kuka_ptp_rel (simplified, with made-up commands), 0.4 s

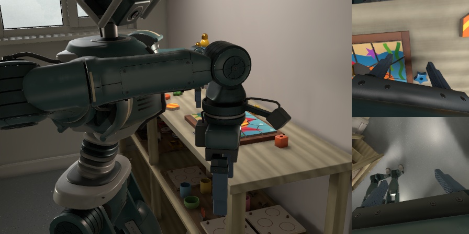R joints -9 109 20 113 -69 92 -152, 357 -394 260, 0 0 -100, 0 -100 0, 110. L joints 107 125 -107 93 -100 88 -18, 146 663 72, 1 0 -100, -22 98 0, 80. Torso joints 434. Base. Camera 411 -993 597, -20 92 -33, 98 20 -3

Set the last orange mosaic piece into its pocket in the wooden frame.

R: PTP_REL {A1 -0.04, A2 -0.06, A3 -0.06, A4 0.04, A5 -0.09, A6 -0.06, A7 0.00}
L: PTP_REL {A1 -1.38, A2 2.23, A3 3.70, A4 -17.19, A5 0.74, A6 -0.65, A7 -23.90}
